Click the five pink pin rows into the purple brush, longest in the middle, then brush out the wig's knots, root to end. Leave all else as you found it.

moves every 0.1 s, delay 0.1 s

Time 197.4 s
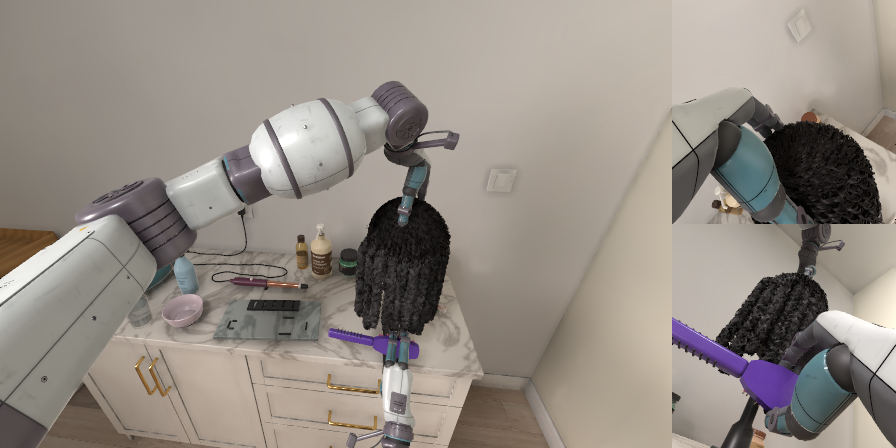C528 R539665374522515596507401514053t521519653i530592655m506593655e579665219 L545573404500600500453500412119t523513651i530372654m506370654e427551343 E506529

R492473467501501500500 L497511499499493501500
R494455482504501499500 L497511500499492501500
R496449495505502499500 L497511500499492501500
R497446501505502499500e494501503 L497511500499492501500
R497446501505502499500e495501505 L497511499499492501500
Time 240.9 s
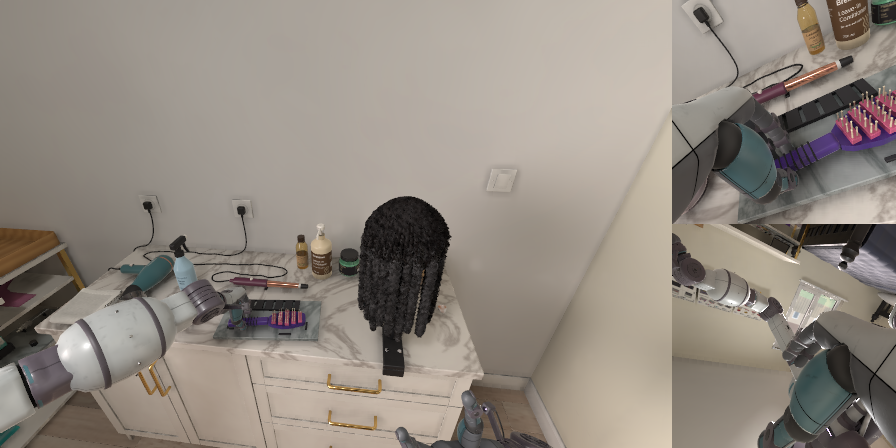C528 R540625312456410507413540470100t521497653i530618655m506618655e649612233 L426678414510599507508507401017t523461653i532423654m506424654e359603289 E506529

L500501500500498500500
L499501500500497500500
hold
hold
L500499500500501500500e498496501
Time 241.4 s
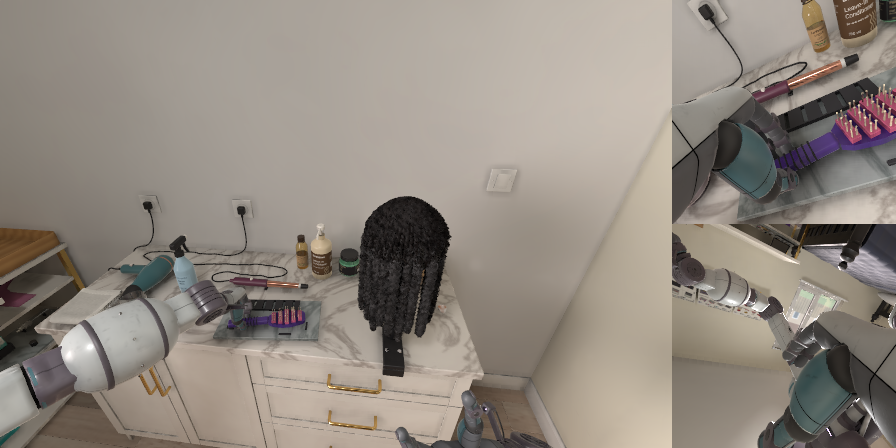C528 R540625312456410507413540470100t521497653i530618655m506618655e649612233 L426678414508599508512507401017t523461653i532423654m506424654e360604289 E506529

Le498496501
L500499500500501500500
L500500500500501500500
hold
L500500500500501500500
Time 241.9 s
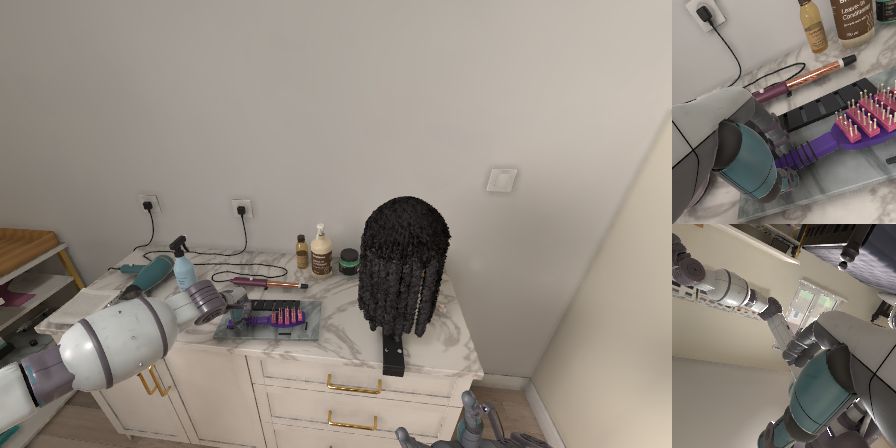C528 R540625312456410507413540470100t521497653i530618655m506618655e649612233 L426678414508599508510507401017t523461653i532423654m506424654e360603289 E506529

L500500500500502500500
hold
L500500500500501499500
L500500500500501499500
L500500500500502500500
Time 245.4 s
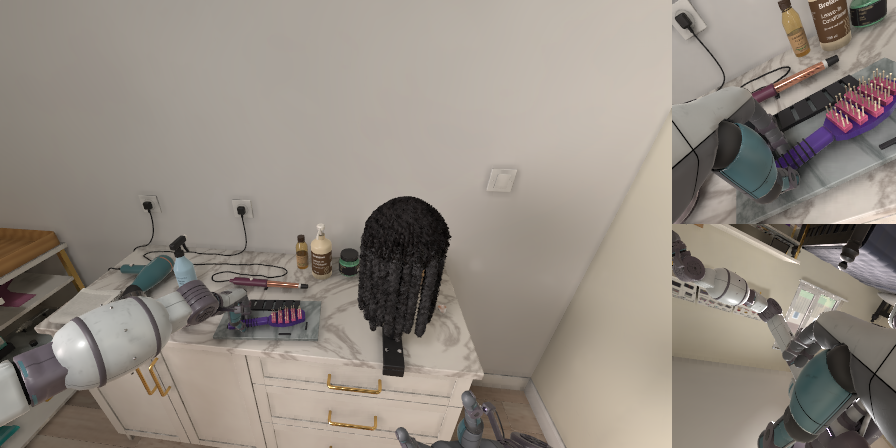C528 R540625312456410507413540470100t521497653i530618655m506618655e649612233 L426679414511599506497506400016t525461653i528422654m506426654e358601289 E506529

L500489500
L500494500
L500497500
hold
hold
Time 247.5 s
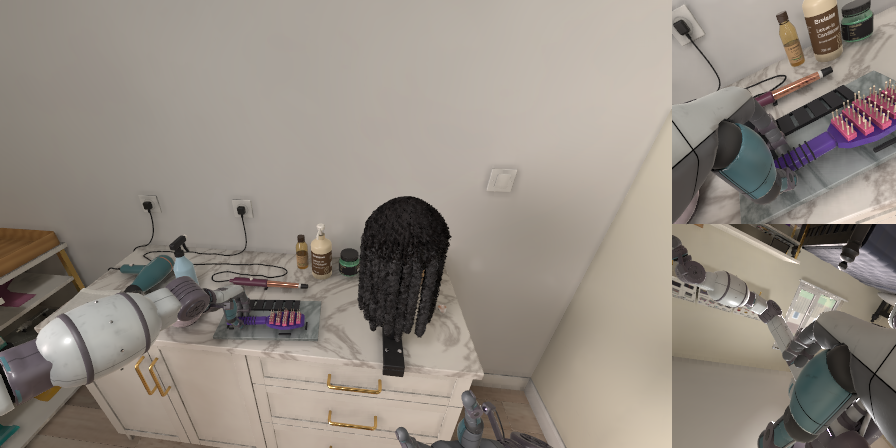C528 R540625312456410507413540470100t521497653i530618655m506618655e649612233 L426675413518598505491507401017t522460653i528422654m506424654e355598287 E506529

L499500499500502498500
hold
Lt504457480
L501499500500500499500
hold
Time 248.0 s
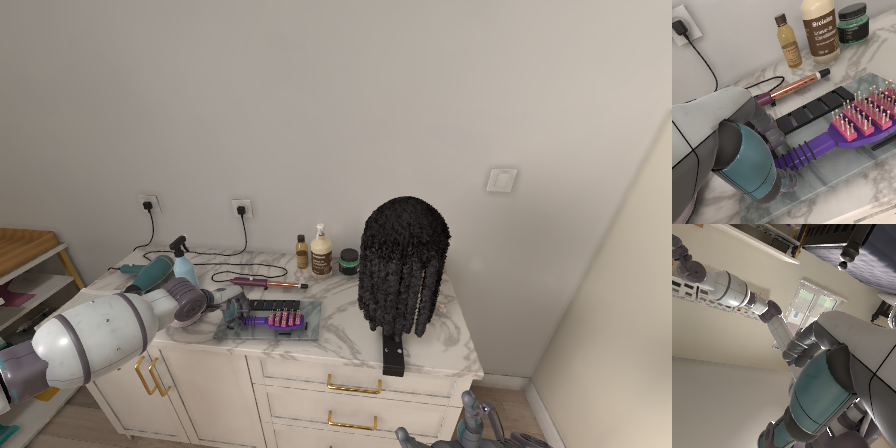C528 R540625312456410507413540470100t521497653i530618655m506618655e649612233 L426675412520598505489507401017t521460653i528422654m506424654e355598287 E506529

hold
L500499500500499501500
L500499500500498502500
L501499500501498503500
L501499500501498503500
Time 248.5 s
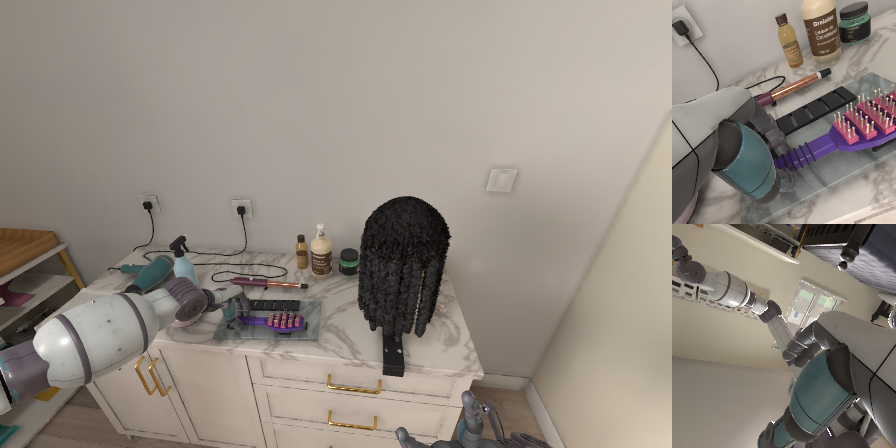C528 R540625312456410507413540470100t521497653i530618655m506618655e649612233 L426675412519598505490507401017t520460652i528422654m506423654e355598287 E506529

L500499500500499503500
L500499501500499502500e501497503
L501499500500499501500
L501500500
L500502500
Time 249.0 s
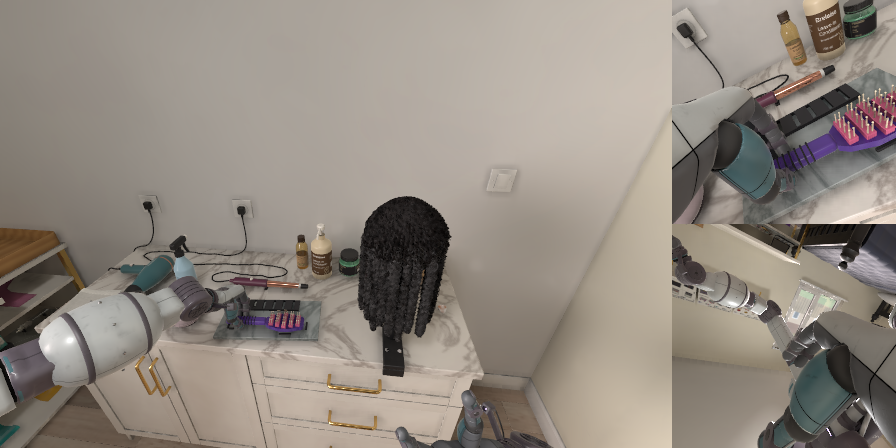C528 R540625312456410507413540470100t521497653i530618655m506618655e649612233 L426675413514599506492507401017t520460652i528422654m506423654e356598288 E506529

L500504500
L500505500
L500505500
L500505500
L500505499
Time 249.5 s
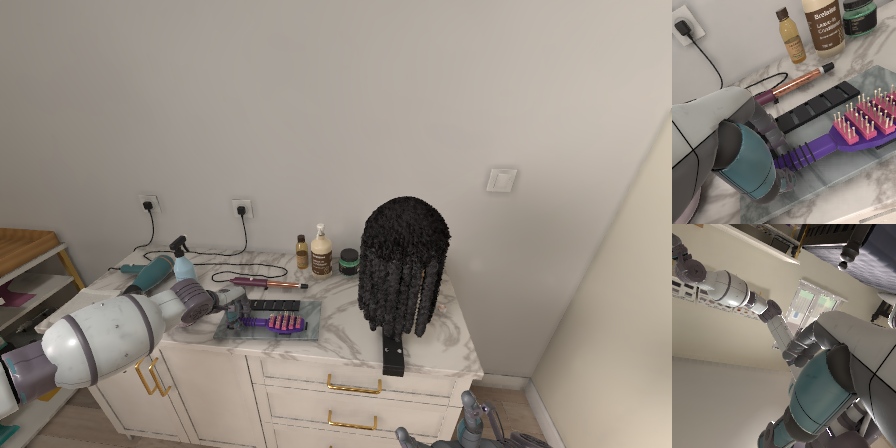C528 R540625312456410507413540470100t521497653i530618655m506618655e649612233 L426677413514599506492507401017t520460652i528422654m506423654e356599288 E506529

Lt507458480i501531486
hold
hold
hold
hold
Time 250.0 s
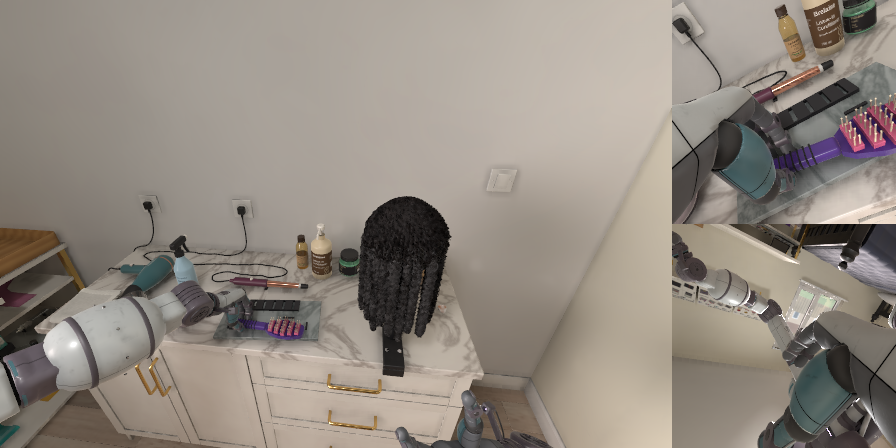C528 R540625312456410507413540470100t521497653i530618655m506618655e649612233 L426678413514599506492507401017t520460652i534424654m506421654e357600288 E506529

L500500501500499500500t508457480i495530485m500516494
hold
L500500500
hold
hold
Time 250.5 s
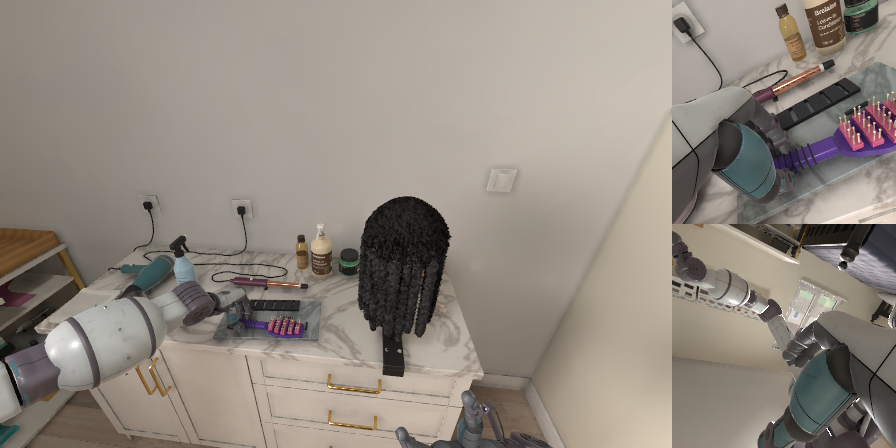C528 R540625312456410507413540470100t521497653i530618655m506618655e649612233 L426678413514599506493507400017t520460652i532424654m506422654e357600288 E506529

L500499500500499500500
Lt510457480
L500500500
hold
hold
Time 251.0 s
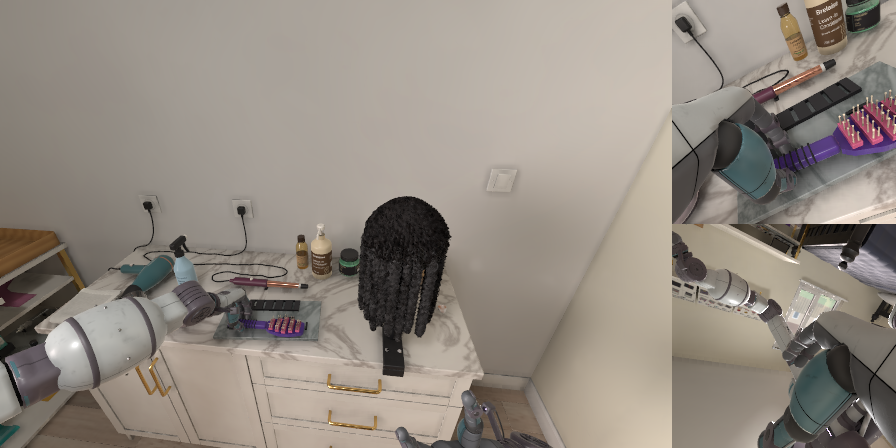C528 R540625312456410507413540470100t521497653i530618655m506618655e649612233 L426678413514599506494507400017t521460653i532424654m506422654e357600288 E506529

L500499500500499499500
hold
L500500500
hold
L500500500500499500500
hold
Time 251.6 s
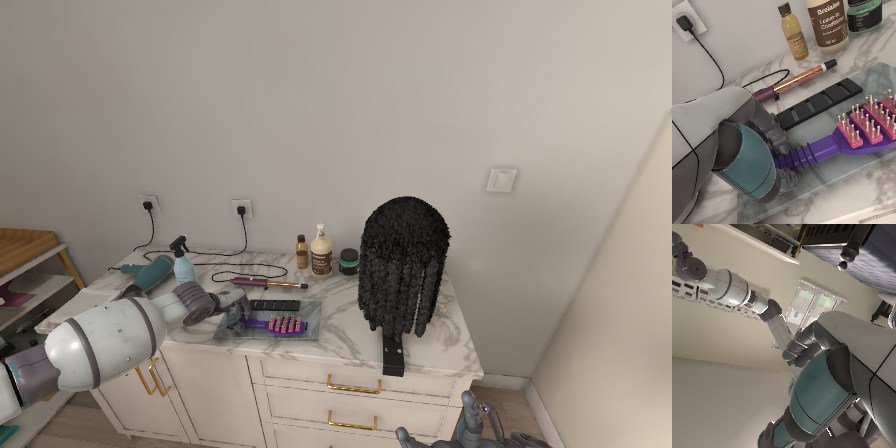C528 R540625312456410507413540470100t521497653i530618655m506618655e649612233 L426679413514599507495507400017t521461653i532424654m506422654e357600288 E506529

hold
hold
hold
L500500500500499500500t510457480i498531485m501515494
L500501500
hold
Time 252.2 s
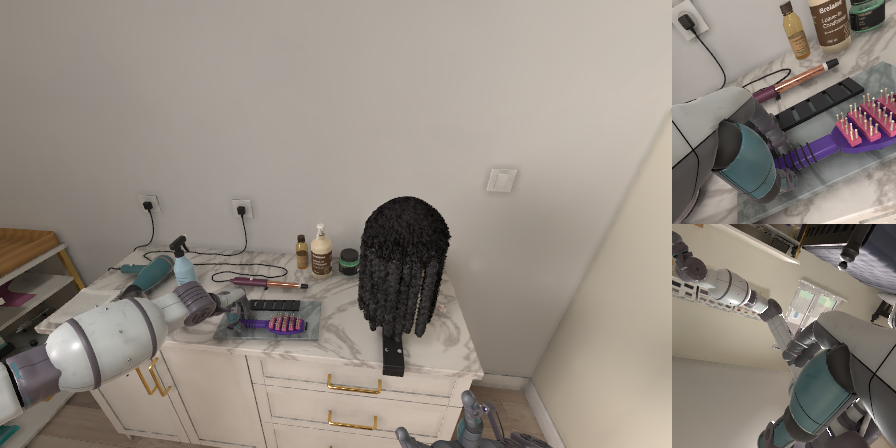C528 R540625312456410507413540470100t521497653i530618655m506618655e649612233 L426679413514599507496507400017t521461653i530423654m506423654e357601288 E506529

L500501500i503530487m501512496
hold
hold
Lt504456480i505529488m501508496
Lt502466486i505523491m501506497
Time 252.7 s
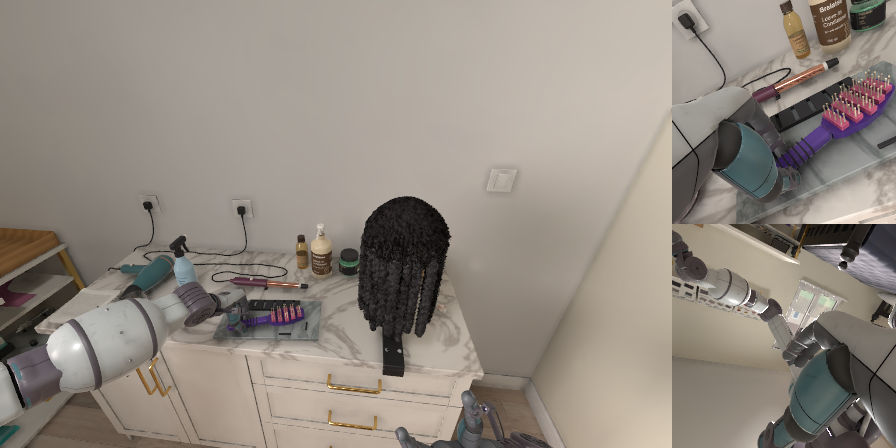C528 R540625312456410507413540470100t521497653i530618655m506618655e649612233 L426679413514599507497507400016t526461653i524423654m506427654e357601288 E506529

Lt501488497i502508498m500502499
Lt500501500i500501500m499500500
Li499500500m499500500
Lt500500499i499500500m500499500
L499500500i499499500
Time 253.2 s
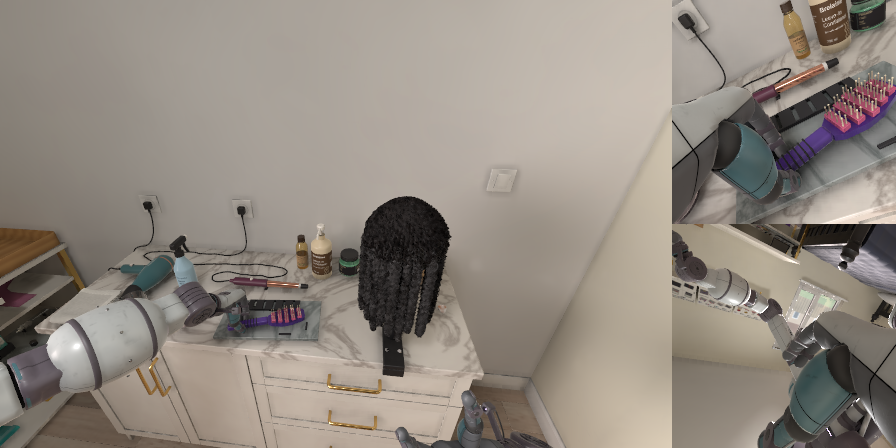C528 R540625312456410507413540470100t521497653i530618655m506618655e649612233 L426679413514599507497507400020t525464653i524421654m505425654e357601288 E506529

Lt500502500i499497500m501497500
Lt499506500i501493500m501492500
Lt497508500i501491500m500490500
Lt497505500i503494500
Li502498500
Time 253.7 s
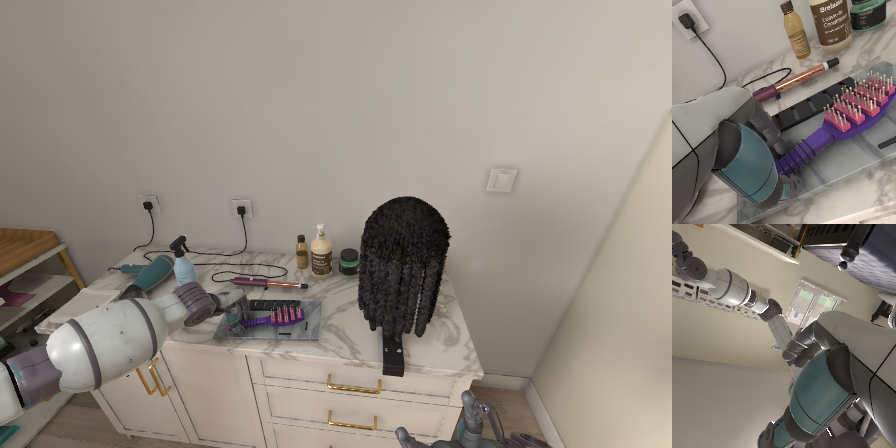C528 R540625312456410507413540470100t521497653i530618655m506618655e649612233 L426679413514599507497507400035t524470653i525413654m506416654e357601288 E506529

Lt499500500i504501500
L500499500t499502500i503499500m500497500
L500491500t499505500i503496500m500494500
L500481500t499508500i501492500m500491500
L500468498501500500500t499510500i500490500m500490500
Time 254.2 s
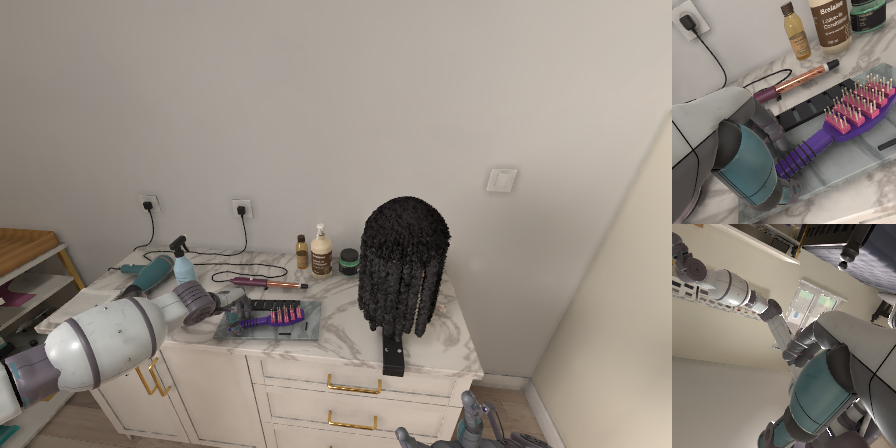C528 R540625312456410507413540470100t521497653i530618655m506618655e649612233 L426677413514599507497507400044t522474653i530409654m506410654e357601288 E506529

L500461492502500500500t500511500i500489500m500489500
L498459481504500499500t500508500m500492500e478480483
L496462470507500499500e472478473
L495468460509500499500t500502500
L495473455511500498500
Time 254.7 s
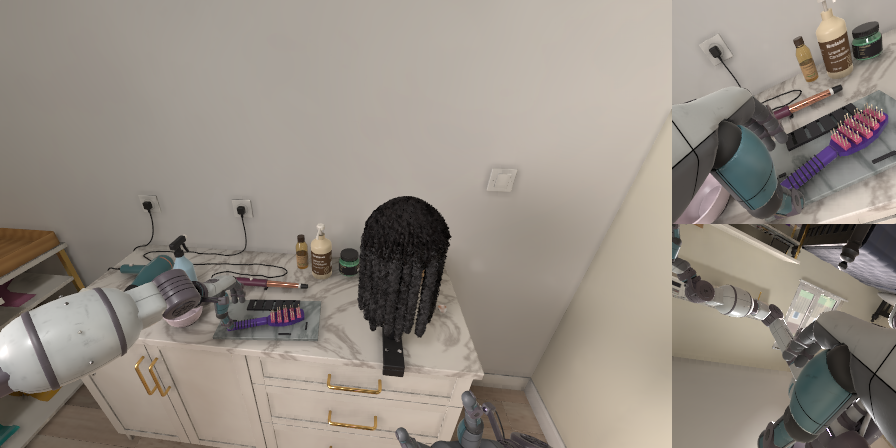C528 R540625311456410507413540470100t521497653i530618655m506618655e649612232 L425657404514598515497516401069t521486653i530397654m506397654e348592281 E506529

L495477453511501498500
L495478452511501498500
L495477452512500498500
L495479453512500498500
L496481456510501499500
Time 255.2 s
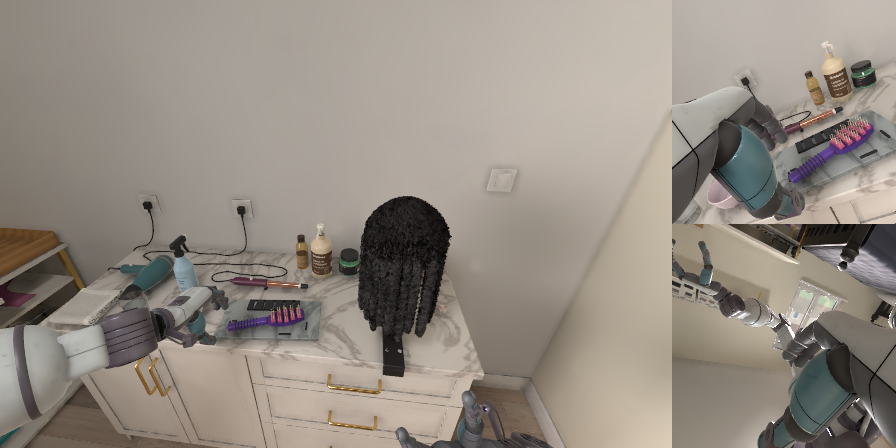C528 R540625312456410507413540470100t521497653i530618655m506618655e649612232 L422644381517592536498536407070t521487653i530397654m506397654e333579259 E506529

L496482461509501499500
L497486471507501499500
L498492480505500499500
L499497490502500499500
hold
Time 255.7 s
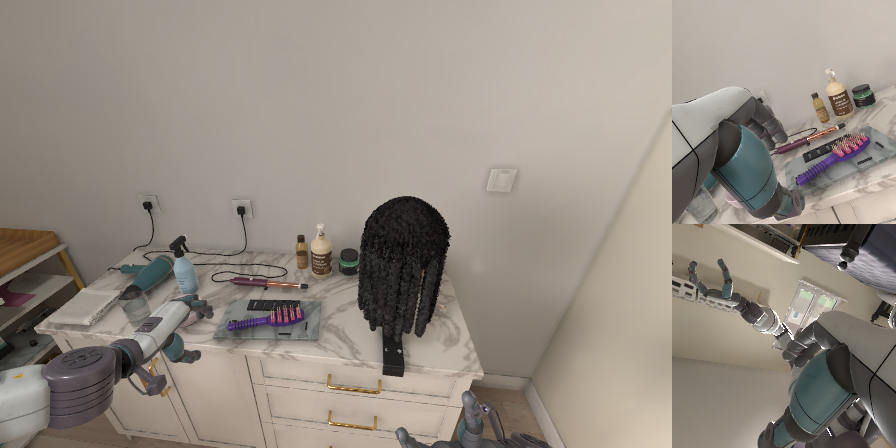C528 R540625312456410507413540470100t521497653i530618655m506618655e649612233 L420636365519586548499549413070t521487653i530397654m506397654e327563247 E506529

hold
hold
hold
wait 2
L499501500
hold
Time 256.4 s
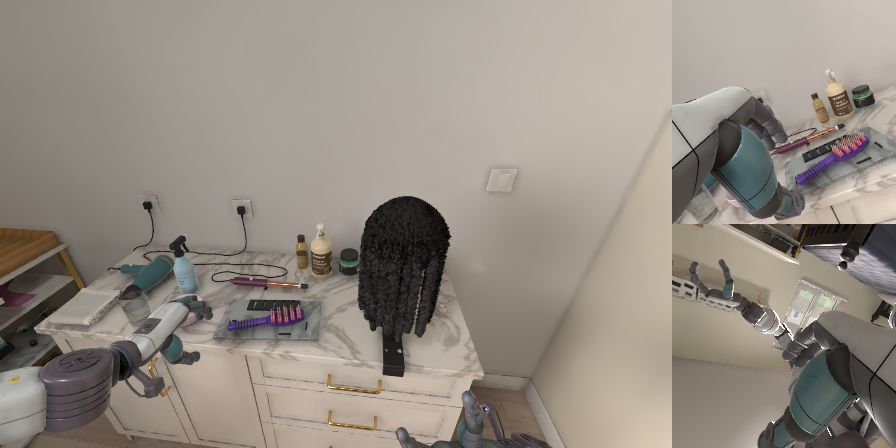C528 R540625312456410507413540470100t521497653i530618655m506618655e649612233 L420636365519586547498549413070t521487653i530397654m506397654e327561246 E506529

hold
hold
hold
hold
hold
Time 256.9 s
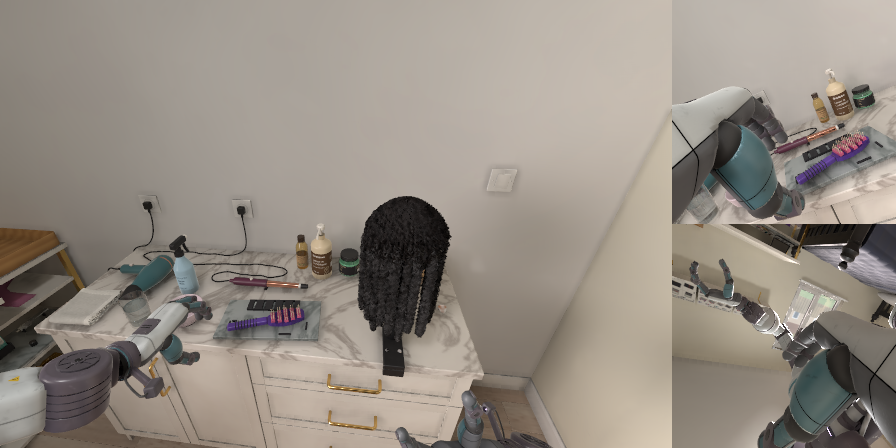C528 R540625311456410507413540470100t521497653i530618655m506618655e649612233 L420637365519586547498548413070t521487653i530397654m506397654e327561246 E506529

hold
hold
hold
hold
hold
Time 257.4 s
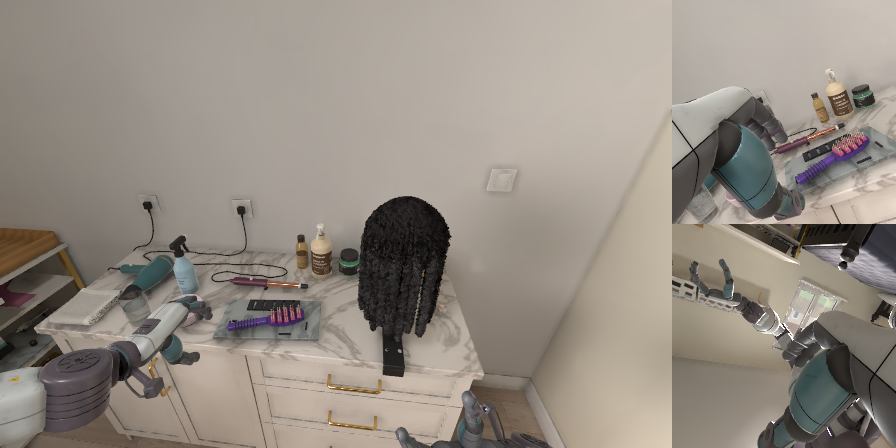C528 R540625311456410507413540470100t521497653i530618655m506618655e649612232 L420637365519586547498548413070t521487653i530397654m506397654e327561246 E506529

done
